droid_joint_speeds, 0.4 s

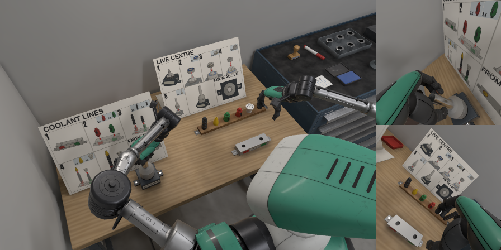R joints 105 77 -84 127 76 -76 46, 450 -242 1095, -1 0 -100, 100 10 -1, 58, tips 14 10 124, 24 83 125, 6 83 125, -10 40 66, -21 39 59. L joints 116 39 -115 97 82 -107 142, 500 251 1018, 1 1 -100, -1 -100 -1, 27, tips 15 -26 125, 23 -67 126, 6 -68 125, -10 -40 66, -21 -39 60. Torso joints 281. Base. Camera -101 337 1932, 57 -25 -78, -42 -91 -1

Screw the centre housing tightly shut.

[0.00, 0.00, 0.00, 0.00, 0.00, 0.00, 0.00, 0.40, 0.000, 0.000, 0.000, 0.000, 0.000, 0.000, 0.000, 0.000, 0.000, 0.000, 0.000, 0.000, 0.000, 0.000, 0.000, 0.00, 0.01, 0.00, 0.02, -0.02, 0.02, -0.03, 0.85, 0.000, -0.015, 0.000, 0.000, 0.021, 0.000, 0.000, 0.013, 0.001, 0.000, 0.000, 0.000, 0.000, 0.000, 0.000, 0.000, 0.000, 0.000, 0.000]
